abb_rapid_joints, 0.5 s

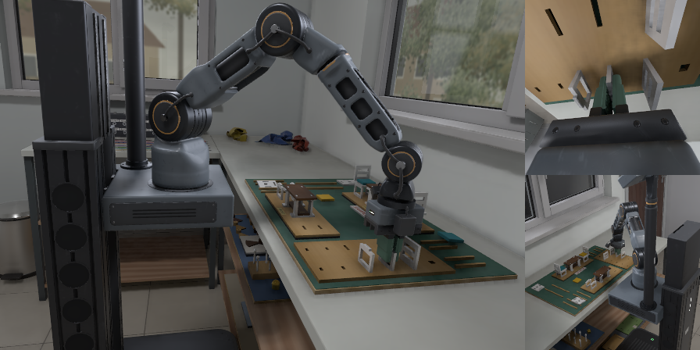R joints 37 46 91 0 43 -127, 462 -307 47, 0 0 -100, 100 0 0, 5. Torso joints 465. Base. Camera 49 -905 372, 23 94 -26, 97 -22 6
MoveAbsJ [37.4,46.5,91.0,0.0,42.6,-127.4], vmax, fine, tool0;
g_MoveTo 5.3;
Set_torso [465.0];
Set_base [0.0,0.0,0.0];

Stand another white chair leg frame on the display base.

MoveAbsJ [36.7,41.4,94.5,0.0,44.1,-126.7], vmax, fine, tool0;
g_MoveTo 0.3;
Set_base [0.1,0.0,0.0];
